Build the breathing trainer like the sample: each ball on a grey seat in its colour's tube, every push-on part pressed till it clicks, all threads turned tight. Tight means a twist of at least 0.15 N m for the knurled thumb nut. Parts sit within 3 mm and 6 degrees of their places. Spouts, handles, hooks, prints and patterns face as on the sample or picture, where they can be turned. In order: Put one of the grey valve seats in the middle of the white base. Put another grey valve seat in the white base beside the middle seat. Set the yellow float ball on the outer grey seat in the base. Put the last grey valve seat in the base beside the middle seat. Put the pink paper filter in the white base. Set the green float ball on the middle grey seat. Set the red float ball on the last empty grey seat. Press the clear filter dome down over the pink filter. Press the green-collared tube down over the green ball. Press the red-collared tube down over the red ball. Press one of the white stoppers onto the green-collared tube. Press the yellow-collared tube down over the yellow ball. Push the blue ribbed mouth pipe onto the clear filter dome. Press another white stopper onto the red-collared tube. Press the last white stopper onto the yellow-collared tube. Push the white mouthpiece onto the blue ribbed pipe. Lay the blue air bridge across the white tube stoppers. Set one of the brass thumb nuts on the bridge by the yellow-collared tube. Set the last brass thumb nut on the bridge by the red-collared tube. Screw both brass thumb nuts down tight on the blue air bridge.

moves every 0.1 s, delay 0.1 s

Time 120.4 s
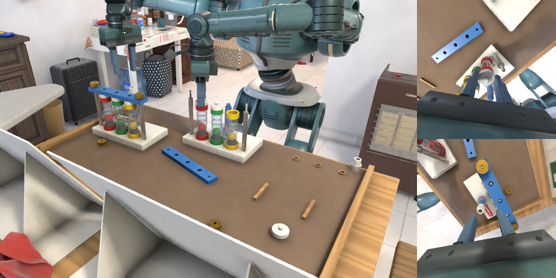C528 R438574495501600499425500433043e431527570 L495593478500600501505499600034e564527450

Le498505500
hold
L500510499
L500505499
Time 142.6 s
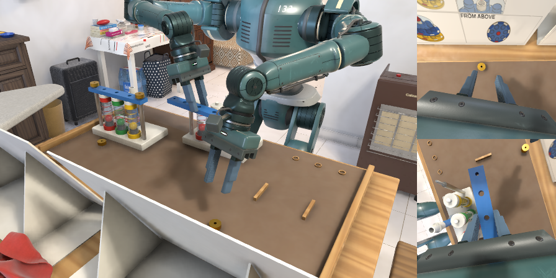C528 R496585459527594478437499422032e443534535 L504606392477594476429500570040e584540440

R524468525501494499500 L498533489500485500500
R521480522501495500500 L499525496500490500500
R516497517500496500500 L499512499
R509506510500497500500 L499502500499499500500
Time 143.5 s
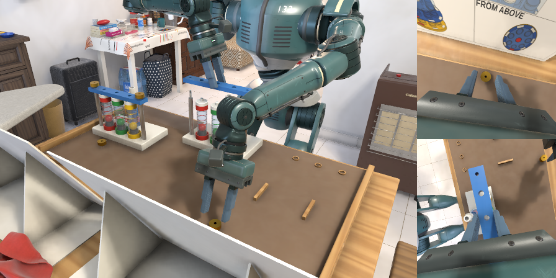C528 R507575471529594481446500416032e442527538 L504619387482594471416501555040e574549443

R500513500 L500520501
R499514499 L500518500
R499511499 L500509499500500500460
R500510500
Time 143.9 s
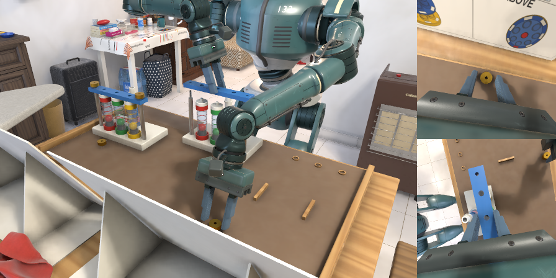C528 R507580471529594481446500416032e442529538 L504625387482594471416501555040e573552444

R500510501
R500511500
R500513500 L500500500
R501513500
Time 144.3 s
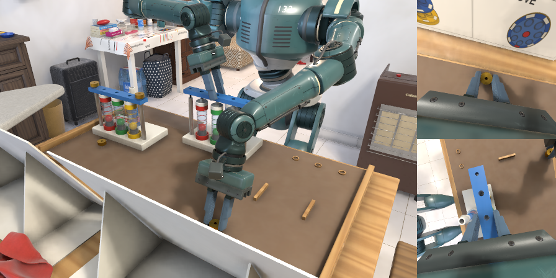C528 R507584471529594481446500416032e442531538 L504625387482594472416501555025e573553444

R500511500
R500506500
hold
hold
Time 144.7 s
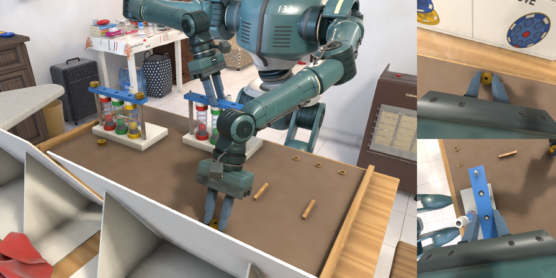C528 R507588471529594481446500416032e442533537 L504625387482594471416501555025e573553444

R500504500500500500510
R500504500500500500508
hold
hold
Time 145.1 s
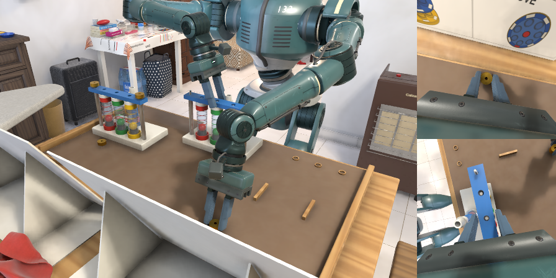C528 R507589471529594481446500416040e442533537 L504625387482594472416501555025e573553444

R500492500500501500500 L500494502
R500478500501503500500 L501482506500498500500e508483496
R500464500501506502500 L504472514500496500500e517473493
R500454500502509503500e504485499 L509468525500494500500e524468491
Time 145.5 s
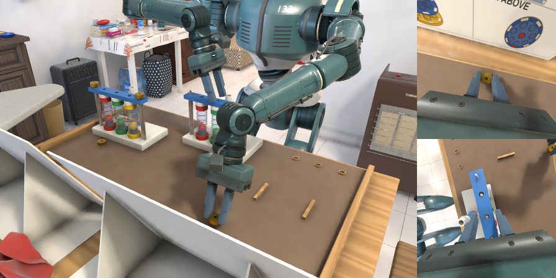C528 R507583471528594481443500418040e442531537 L504620389483594471415501553025e575549443

R494450497503511503500e510468501 L512469535501492500500
R484452492504512504500 L513471540501491500500
R472462487503513504500 L513473543501491500500
R461479481504513503500 L513474543500491500500
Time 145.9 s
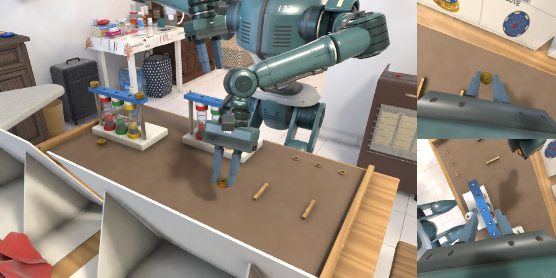C528 R504564469520596481432500427040e446518538 L508609402485594469410500544025e585536440

R452493477504512503500 L513474543500491499500
R450502476504512503500 L514474543501491499500
R450507476504512503500 L513474543501491500500
R450507477504512503500 L513474543501491500500e506477506
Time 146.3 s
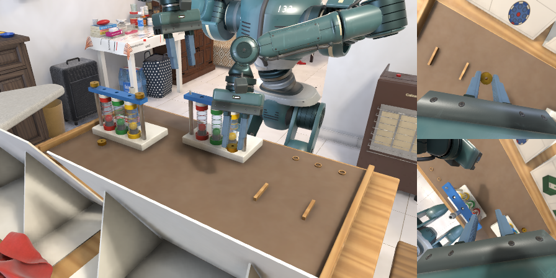C528 R484559460513598484419501441040e447517536 L514597421489594467405500532025e593525441

R448508483504513503500 L513474543501491499500e503476508
R446508492504513503500 L513473544501491499500
R446508504504512503500 L512474544501491500500
R449507515504512503500 L512474542500492500500
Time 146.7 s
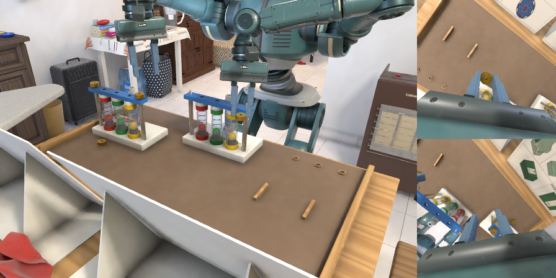C528 R459562452506599489408501460040e449520532 L520584442494594467401500517025e595516444

R451507524505513502500 L511479538500493499500
R454507530505513502500 L510486532501493499500
R455508532505512502500 L506493522
R456508533505512501500e487501522 L502497510500498500500
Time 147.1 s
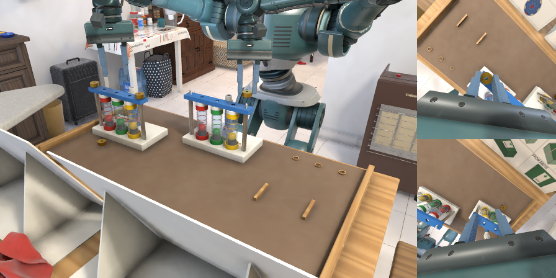C528 R438566463502600496402501478040e444521538 L525576457498594466400500506025e595509448

R459515531505512501500
R464525527505512501500
R472538520505512500500
R483547512505512500500
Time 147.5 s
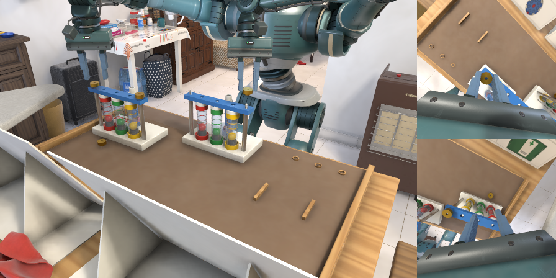C528 R421574476501600503400501496040e439524546 L525576458498594466400500505025e594508448

R492553505505512500500
R497555501505513500500
R500555500504512500500
R500554499504512500500
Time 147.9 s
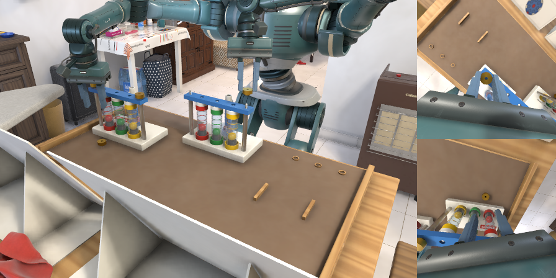C528 R417598478502599510401501515040e437534544 L525576458498594466400500505025e594508448

R500548500504511499500
R501540499503509499500
R500526499502506500500
R500511500501502500500
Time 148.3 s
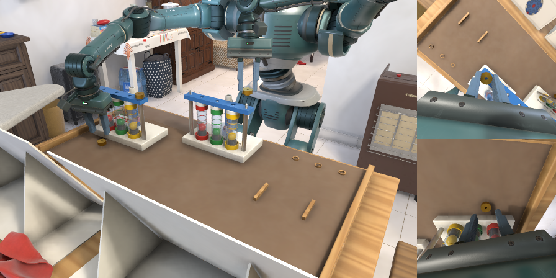C528 R418617478506599515405501530040e440545538 L525576458498594466400500505025e594508448

hold
hold
hold
hold
R500510500 L500506500
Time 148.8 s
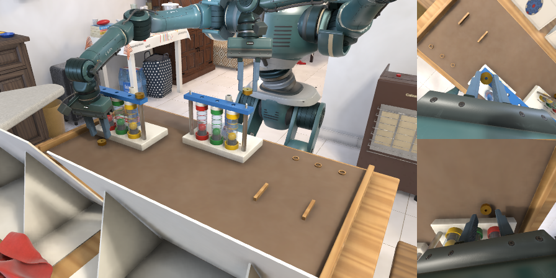C528 R418618478506599516405501531040e440547537 L525576458498594466400500505025e594508448

R500520500 L500513500
R500518499 L500514499
R500509500500500500461 L500511500500501500500
R500503500 L500509500500508500500
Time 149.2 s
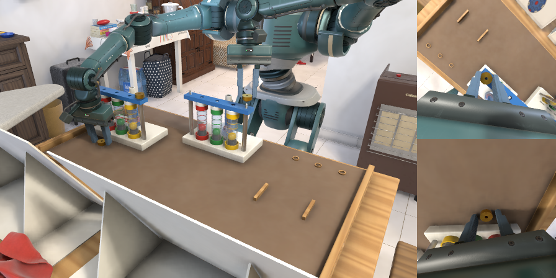C528 R417625477506599516405501531040e441550536 L525580458498594466400500505025e593509447

L500508500500515500500e507503498
L500507500500518500500
L500506500500517500500
L500504500500510499500
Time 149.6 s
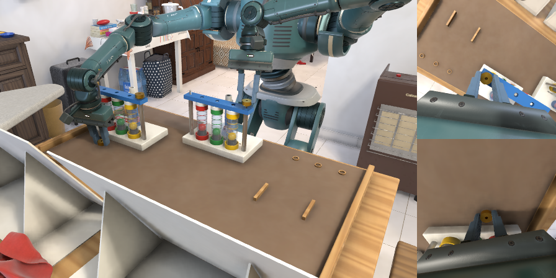C528 R417625478506599516405501531024e441551536 L525584458491594467404500527025e595511446

hold
hold
R500486500500498500500
R500471500500496500500
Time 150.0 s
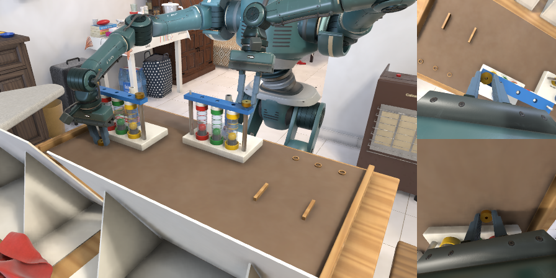C528 R417625478506599516405501531024e441551536 L525584458489594468405500532025e597512445

R500458500500494500500e496474506 Le498501500
R500451500500492500500
R500446500501490500500
R501446501501490500500
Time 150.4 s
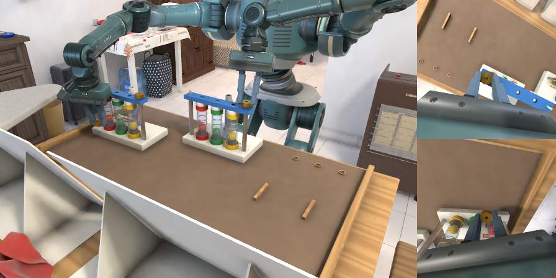C528 R417605477504599516402500520024e440541539 L525584458489594468405500532025e597512445

R501446501500490500500
R502446501500490499500
R509448501500489499500
R519454501500489500500
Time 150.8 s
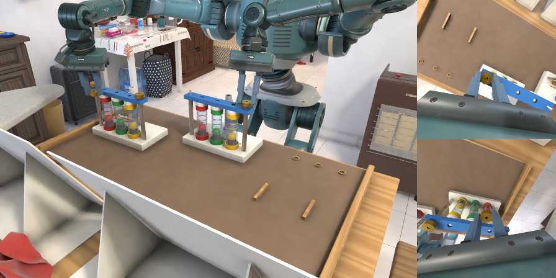C528 R418582478502599516400501505024e440530540 L525584458489594468405500532025e597512445

R533467502501490500500
R545481503501490500500
R552494504500490500500e499487511
R554502504500490500500e499493508
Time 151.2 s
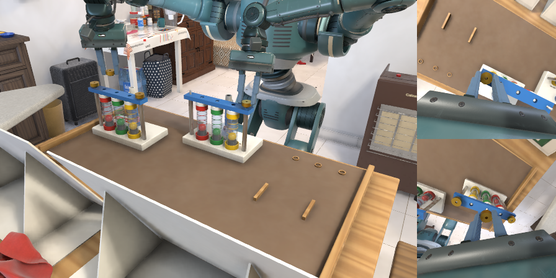C528 R434569479498599517401500488024e441522544 L525584458489594468405500532025e597512445

R554505504500490500500e501496501
R554506503500490499500e503496497
R555506503500490499500
R555506504500489499500
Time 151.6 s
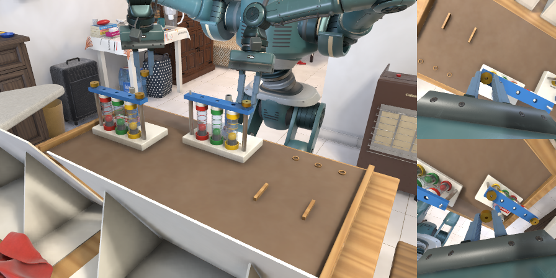C528 R458571481495599516404500473024e441519546 L525584458489594468405500532025e597513445

R553506504500490499500
R550506504500490499500
R542508503500492500500
R531509502500494500500
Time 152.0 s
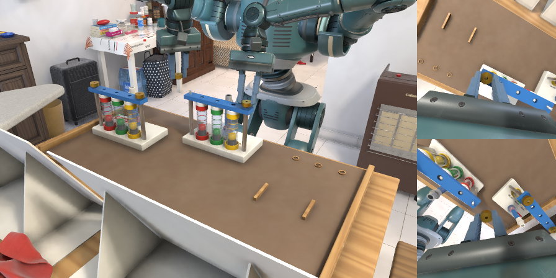C528 R480574484493599515409500458024e444517540 L525584458489594468405500532025e597512445

R517506501501496499500
hold
R500500500500500500500
hold
R499501500
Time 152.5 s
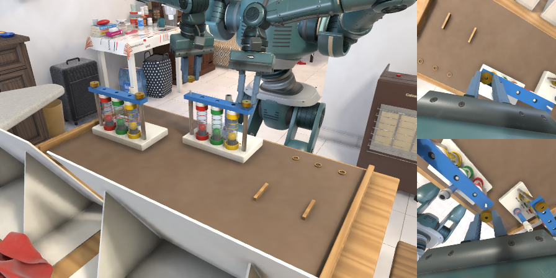C528 R487576484493599515411500454024e447518536 L525584458489594468405500532025e597512445

R499507500
R499513500
R500513500
R500511500500501500500
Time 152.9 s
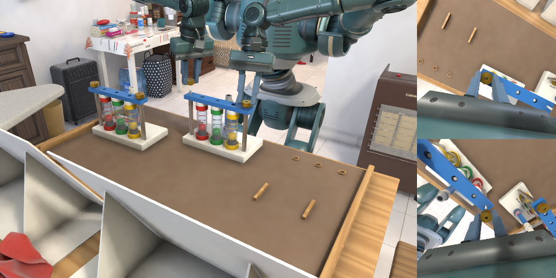C528 R486579484492599515411500454024e446519536 L525584458489594468405500532025e597512445

R500509499499508500500e500500500
R500508500499515500500
R500507500500518500500
R500506500500517500500
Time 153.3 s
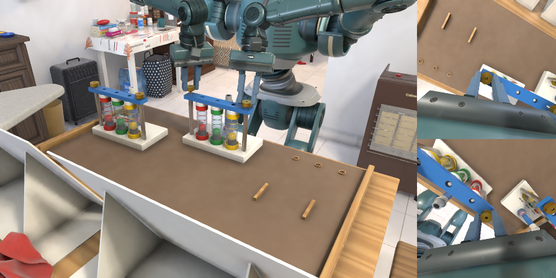C528 R486583484494599515406500465024e446520536 L525584458489594468405500532025e597512445

R500503499500510500500
hold
hold
R500502500500500500517 L500501500500500499516
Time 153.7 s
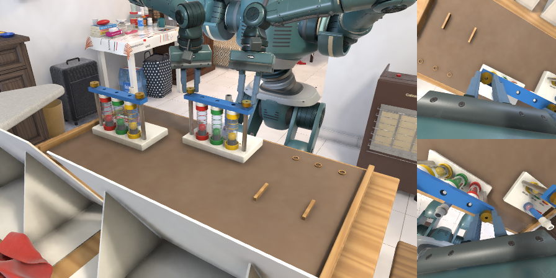C528 R487584484497599516402500480024e446521536 L525584458489594468405500532025e597512445

hold
hold
hold
hold
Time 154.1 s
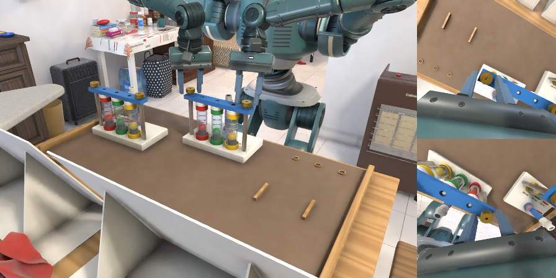C528 R487585484497599516402500481041e446521536 L525585458490594468405501532041e597513445

hold
R500499500497500500500 L500500500503500499500
R500499499493500499500 L500501500509501497500
R500499499490500498500 L501501501514500496500
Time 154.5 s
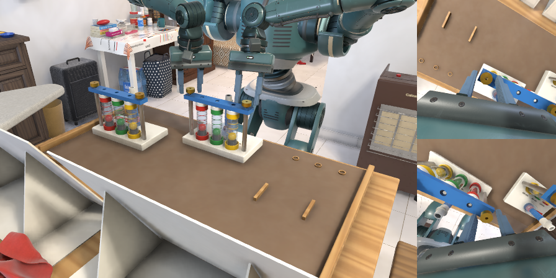C528 R487585484497599513402500481041e445521537 L525585458491595471405501532041e597513445

R500499499489500498500 L501501501515500495500
R500500499491500498500 L501502501515500495500
R500502499 L500501501514500495500
R500503500499500500460 L500502501511500496500
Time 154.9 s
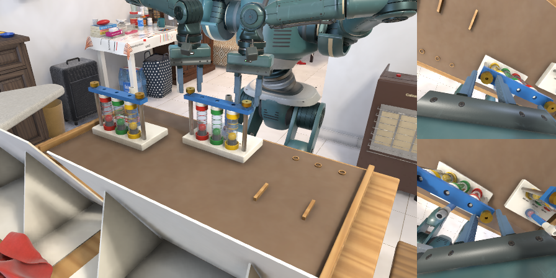C528 R487585484500600499402500481041e441521543 L525585458498600493405500532041e598517443

R500502500500500500500 L500504501
hold
L500501500
hold
